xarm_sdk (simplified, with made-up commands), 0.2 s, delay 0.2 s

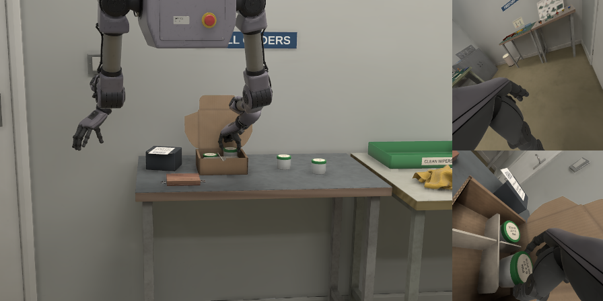R 538 -332 85, 33 -20 -92, 70 71 10, 38, tips 15 10 125, 24 81 126, 5 45 62, -12 43 56, -28 40 50. L 478 280 151, 13 1 -99, 44 -90 4, 96, tips 15 12 123, 26 -105 124, 5 -106 125, -16 -106 122, -40 -102 103. Base. Camera -1981 490 671, 93 -30 -22, -30 -95 1
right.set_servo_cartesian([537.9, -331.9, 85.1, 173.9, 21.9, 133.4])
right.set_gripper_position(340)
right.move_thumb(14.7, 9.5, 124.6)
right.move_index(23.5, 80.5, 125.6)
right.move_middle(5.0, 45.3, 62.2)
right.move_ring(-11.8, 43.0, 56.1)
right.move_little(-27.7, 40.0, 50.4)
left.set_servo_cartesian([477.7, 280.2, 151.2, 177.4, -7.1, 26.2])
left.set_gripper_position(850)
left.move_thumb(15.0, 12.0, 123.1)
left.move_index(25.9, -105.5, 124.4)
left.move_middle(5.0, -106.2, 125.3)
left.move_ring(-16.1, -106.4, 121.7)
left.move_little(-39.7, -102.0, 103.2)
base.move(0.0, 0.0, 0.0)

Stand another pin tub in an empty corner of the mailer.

right.set_servo_cartesian([537.9, -332.0, 62.4, 174.0, 21.9, 133.4])
right.set_gripper_position(205)
right.move_thumb(16.4, 24.4, 123.5)
right.move_index(22.6, 66.0, 123.6)
right.move_middle(5.0, 44.8, 62.6)
right.move_ring(-11.6, 42.7, 56.0)
right.move_little(-27.4, 39.6, 50.8)
left.set_servo_cartesian([477.7, 280.2, 151.0, 177.4, -7.1, 26.2])
left.move_thumb(15.0, 11.9, 123.1)
left.move_index(25.9, -105.4, 124.4)
base.move(0.0, 0.1, 0.0)
